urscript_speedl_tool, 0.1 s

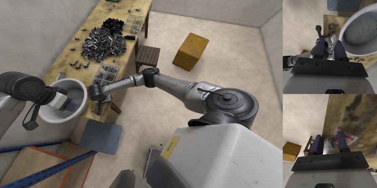R -251 658 198, 0 100 0, -98 0 -18, 42. L -325 415 105, 9 99 -9, -93 11 34, 30. Camera 1422, 0 93 36, 100 0 0

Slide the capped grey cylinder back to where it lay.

speedl(in_tool([-0.050, -0.002, -0.008, 0.00, 0.00, -0.52]), a=5) # right
rq_move(142) # right
speedl(in_tool([0.000, 0.000, 0.000, 0.00, 0.00, 0.00]), a=5) # left
rq_move(173) # left
